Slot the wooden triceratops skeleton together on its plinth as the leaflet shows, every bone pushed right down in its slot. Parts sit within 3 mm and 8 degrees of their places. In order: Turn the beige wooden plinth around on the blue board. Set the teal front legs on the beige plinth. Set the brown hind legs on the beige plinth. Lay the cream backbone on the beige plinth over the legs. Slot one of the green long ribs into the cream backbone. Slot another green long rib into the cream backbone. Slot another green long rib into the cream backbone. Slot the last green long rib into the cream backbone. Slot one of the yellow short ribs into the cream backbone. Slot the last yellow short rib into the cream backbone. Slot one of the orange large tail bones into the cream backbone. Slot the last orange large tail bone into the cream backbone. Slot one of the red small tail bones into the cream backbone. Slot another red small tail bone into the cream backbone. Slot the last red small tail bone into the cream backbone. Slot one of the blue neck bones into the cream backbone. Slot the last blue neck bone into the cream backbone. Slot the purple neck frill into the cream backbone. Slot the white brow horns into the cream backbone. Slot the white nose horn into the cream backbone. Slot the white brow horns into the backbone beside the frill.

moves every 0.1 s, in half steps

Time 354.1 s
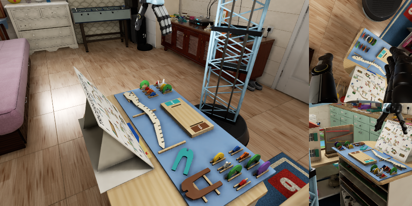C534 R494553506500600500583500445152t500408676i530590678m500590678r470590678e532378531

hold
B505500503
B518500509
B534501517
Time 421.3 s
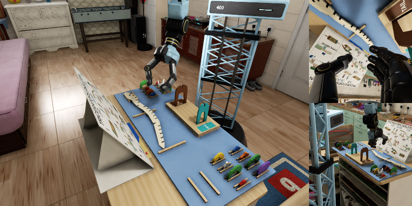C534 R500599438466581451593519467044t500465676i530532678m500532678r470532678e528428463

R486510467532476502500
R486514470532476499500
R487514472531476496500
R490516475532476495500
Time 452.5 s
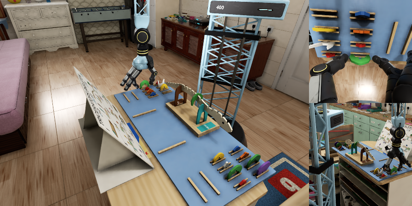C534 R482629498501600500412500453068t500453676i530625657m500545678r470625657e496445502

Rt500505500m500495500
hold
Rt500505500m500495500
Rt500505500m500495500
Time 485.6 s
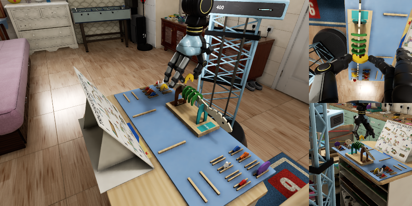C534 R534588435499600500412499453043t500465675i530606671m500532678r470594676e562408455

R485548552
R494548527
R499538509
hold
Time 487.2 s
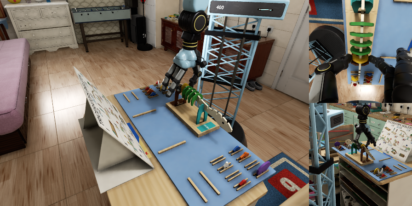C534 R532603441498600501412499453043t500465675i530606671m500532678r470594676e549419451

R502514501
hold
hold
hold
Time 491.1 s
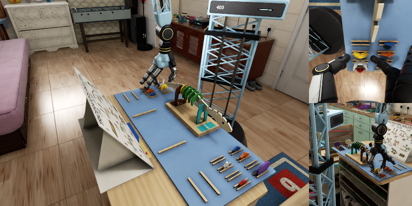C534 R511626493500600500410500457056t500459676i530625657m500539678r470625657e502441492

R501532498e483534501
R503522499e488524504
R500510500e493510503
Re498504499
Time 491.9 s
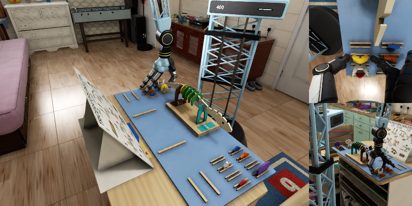C534 R511631493500600500410500457053t500460676i530625657m500537678r470625657e499446492

Rt500505500m500495500
Rt500505500m500495500
Rt500505500m500495500
R500500500t500501500m500497499
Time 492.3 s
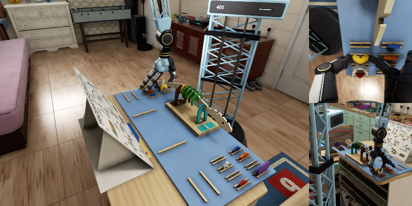C534 R511631493500600500410500457045t500465676i530625657m500534678r470625657e499446492

Rt500503499i500497503m500492498r500498502
Rt500506498i500493506m500488497r500493506
Rt500507498i500493506m500488497r500491508
R500498500t500508498i500492506m500487497r500491507
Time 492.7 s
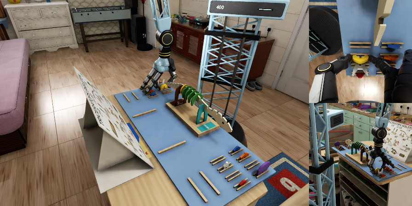C534 R511631493500600500410500457043t500465676i530619662m500532678r470619662e499446492

R500488500i500492506r500492506
R500474500i500492506r500493505
R502454497i500492505m500488497r500497502
R505436489i500492505
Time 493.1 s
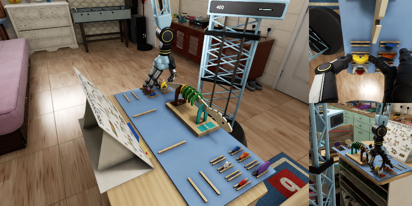C534 R511626493500600500410500457043t500466676i530610669m500532678r470607671e502441492

R512420474i500493504r500501499
R520414458i500492504
R528418442
R531426430501498498500i500494503
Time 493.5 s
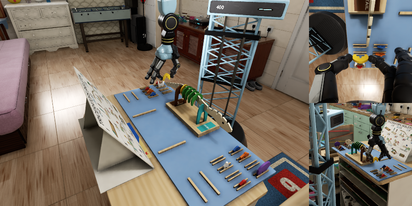C534 R515609485500600500410500457043t500466676i530601674m500532678r470603673e514425487

R535438420i500494503
R539446414
R542456410
R541460407
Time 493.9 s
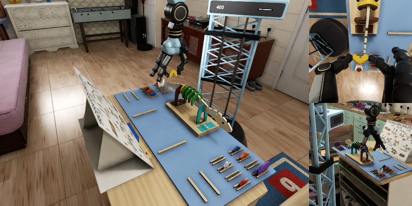C534 R522598468500600500410500457043t500466676i530595676m500532678r470603674e531414475

R542466406
R543470404
R544476402
R544482402
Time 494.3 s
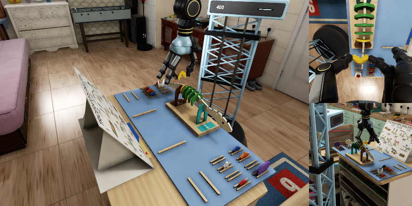C534 R531592449500600500410500457043t500466676i530595676m500532678r470603674e548409463

R544486402
R544490402502498501500
R545496401
R544506402
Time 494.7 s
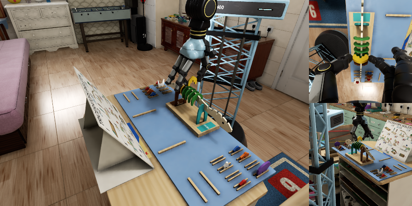C534 R539590429500600501410500456043t500466676i530595676m500532678r470603674e565410451

R536518419
R525528440
R516538468
R507540485
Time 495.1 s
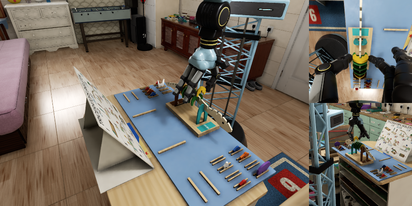C534 R545595416500600501410500456043t500466676i530595676m500532678r470603674e572416442

R502526497
R500510500
hold
hold
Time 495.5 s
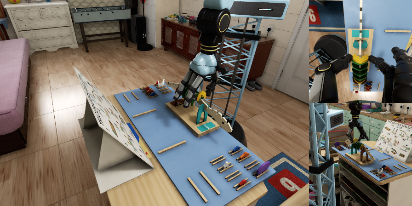C534 R545598416500600501410500456043t500466676i530595676m500532678r470603674e570419440

hold
R498504503499502502500
R500508504
R500512504
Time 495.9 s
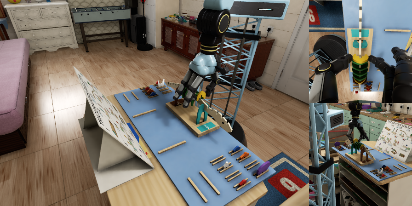C534 R545599416499600500410499457043t500466676i530595676m500532678r470603674e570419440

R499514502
R500516500
R500518500
R502518501
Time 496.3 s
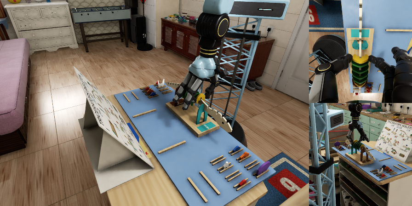C534 R545602416499600500410499457043t500466676i530595676m500532678r470603674e568422438

R502518501
R500516500
R500514500
hold
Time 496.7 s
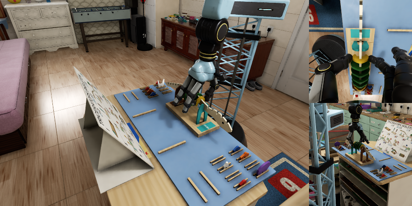C534 R545606416499600500410499457043t500466676i530595676m500532678r470603674e567425437

R500504500
hold
hold
hold
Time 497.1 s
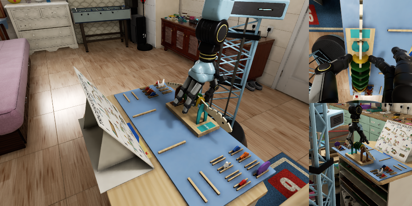C534 R545606416499600500410499457043t500466676i530595676m500532678r470603674e566425437

Rt500504499m500494499r500503498
Rt500501500m500499500r500501500
Rt500499500m500501500
Rt500499500
Rt500499500m500501500
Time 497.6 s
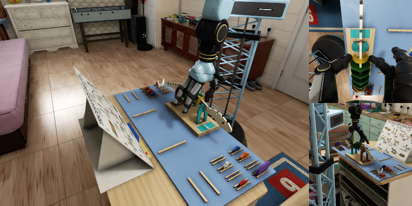C534 R545606416499600500410499457046t500464676i530595676m500534678r470603673e566425437

Rt500498500i500502499m500501500
Rt500495500i500505497m500505500r500503498
Rt500494500i500517491m500505500r500512492
Rt500496500i500517490r500513491
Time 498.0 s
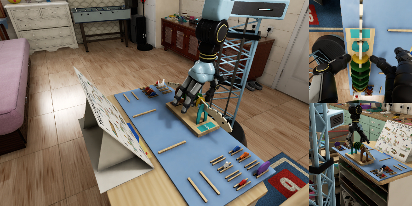C534 R545606416499600500410499457055t500460676i530606671m500538678r470610669e566425437

Ri500516490r500511492
R500494500i500513490r500506495
R500484500i500511491r500505496
R500476500i500508493r500505496
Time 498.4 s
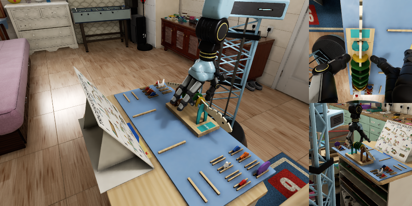C534 R545604416499600500410499457057t500459676i530621660m500539678r470616665e567424437

R500476500r500505496
R501482498r500505496
Rr500505496
Rr500505495
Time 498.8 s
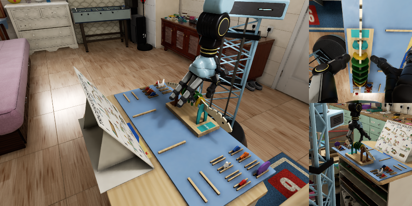C534 R545601416499600500410499457057t500459676i530624657m500539678r470622660e569421439

R500500500
hold
hold
Rt500492503m500508502
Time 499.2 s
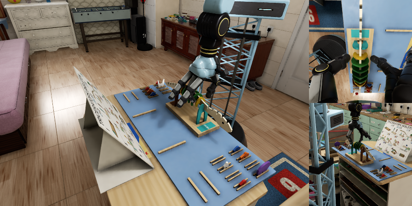C534 R545601416499600500410499457057t500459676i530624657m500539678r470624657e569421439

Rt500475505m500524504
Rt500459503m500538502
Rt500457498m500538499
Rt500472496m500529496
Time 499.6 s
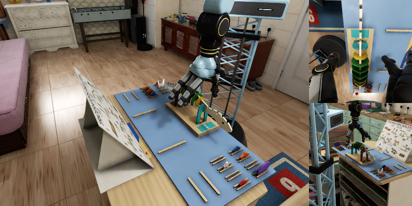C534 R545601416499600500410499457138t500418680i530624657m500580681r470624657e569421439

Rt500486496
Rt500491497m500507498
Rt500494498
Rt500499499m500499500
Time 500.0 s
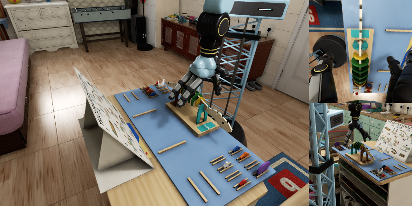C534 R545601416499600500410499457152t500407676i530624657m500590678r470624657e569421439

R502500497t500505500m500495500
R505500492t500508500m500492500
R510500488t500509499m500491499
R513502484499500502500t500510499m500490499
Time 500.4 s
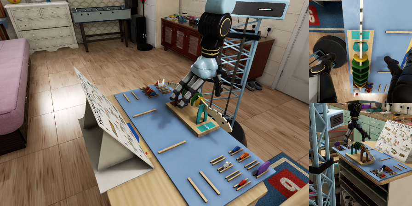C534 R547601414499600500410499457139t500417676i530624657m500580678r470624657e570421438

R515502481t500509499m500490499
R514504478t500508500m500490500
R516506475499498502500t500507500m500490500
R517506473t500506500m500489500
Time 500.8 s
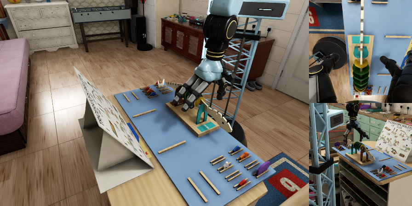C534 R550602410498600500410498456117t500427676i530624657m500567678r470624657e574423436

R520506473t500507500m500488500
R521506471499500502500t500507500m500488500
R522508469t500508500m500489500
R522508469t500509500m500489500
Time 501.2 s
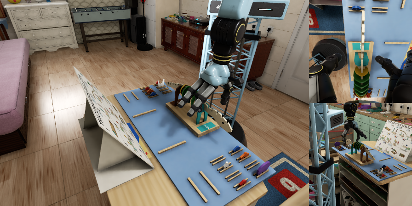C534 R554604404497600499410497456095t500434676i530624657m500553678r470624657e580425432

R521508471t500509500m500489495e533514483
R520508470499498502500t500509500m500488490
R521508471t500509500m500489486
R521508471t500509500m500490487
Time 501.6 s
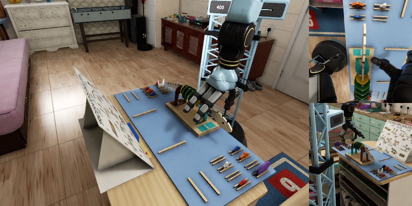C534 R558605398496600499411496455070t500444676i530624657m500537666r470624657e586427429

R521510471499500502500t500509499m500496493
R520510470t500510494m500497496
R522510469t500511489
R520508470t500511485
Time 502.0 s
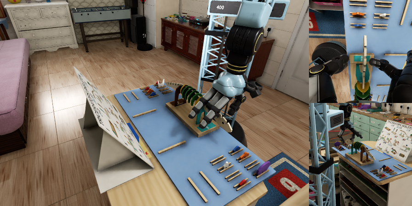C534 R562607391496600499411496455052t500457669i530624657m500533660r470624657e592431426

R521510471499500502500t500508488
R520510470t500503493
R522510469499498502500t500501496
R521510471t500501498
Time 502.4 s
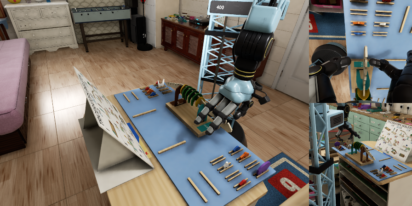C534 R566609385495600498411495455046t500463658i530624657m500533660r470624657e597434424

R521512471t500501501m500499500
R519514471499500502500t500500503i500498502m500496499r500498502
R518514469t500499501i500501500m500499500r500501500
R520512470t500500499m500499500
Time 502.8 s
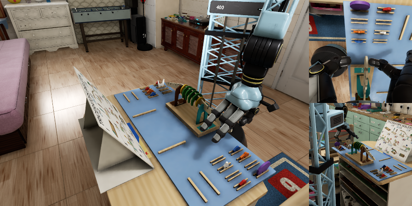C534 R570612379494600498411494455044t500463659i530624657m500531660r470625657e602438421

R520512470499500502500t500502499m500502501
R520514473t500502499
R519516471497498501500
R517518473m500501500
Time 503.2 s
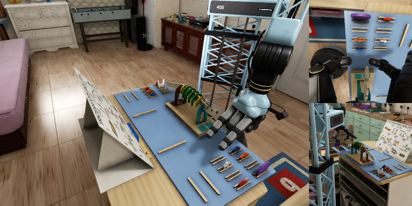C534 R574615373494600497411493454044t500465658i530625657m500532660r470625656e607442419

R515520474499500502500
R517520473499500502500
R515522477
R512522482
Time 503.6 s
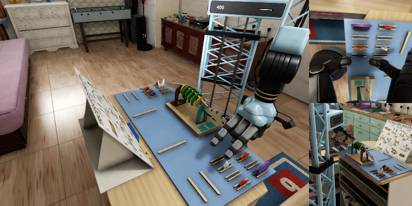C534 R577620368493600497412492454044t500465658i530625657m500533660r470625656e611448417

R508520484499500502500
R508520488
R505522492
R502522494
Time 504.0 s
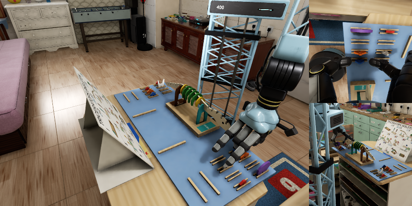C534 R578624366492600497412492454044t500465658i530625657m500533660r470625656e613452415

R499520497
R501518498
R498514499
R498512499
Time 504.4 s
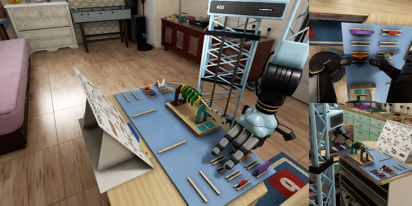C534 R578627365492600497412491454044t500465658i530625657m500533660r470625656e612456414

hold
hold
R501500503
hold
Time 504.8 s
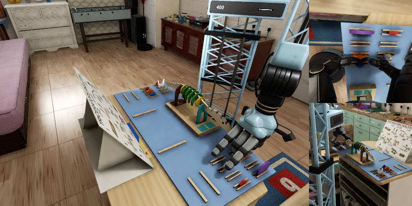C534 R578628365492600497412491454044t500465658i530625657m500533660r470625656e612456413

hold
R498516499497498501500
R497530498
R496532500
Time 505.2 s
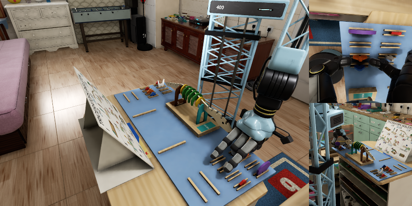C534 R578632365492600496412491453044t500465658i530625657m500533660r470625656e611459413

R499522497500500500500
hold
hold
hold
Rt500503500m500498500
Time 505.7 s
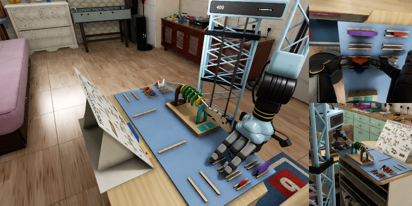C534 R578634365492600496412491453044t500465658i530625657m500533660r470625656e610461412

Rt500507500m500495500
Rm500495500
Rm500495500
R499500502t500499500m500499500
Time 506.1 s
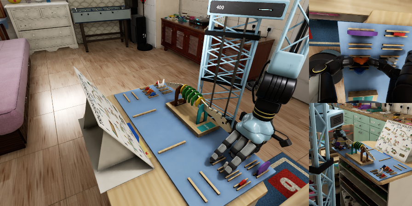C534 R578634365492600496412491453035t500471658i530625657m500529660r470625656e610461412

Rt500500499i500498502m500496498r500498502
R500500500t500501499i500495504m500495498r500495505
R500490500i500494506r500493506
R500474500t500503499i500493505m500495499r500493505
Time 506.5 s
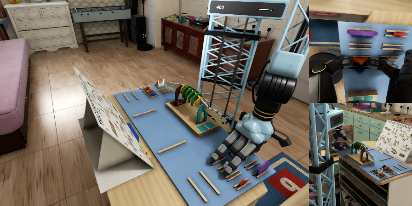C534 R578633365492600496412491453034t500470658i530620661m500528660r470621660e610461412

R498454503i500492506m500494498r500494505
R496438507t500504499i500492506m500493498r500492506
R490420515t500505498i500492505m500492497r500492506
R484408525i500492505r500493505
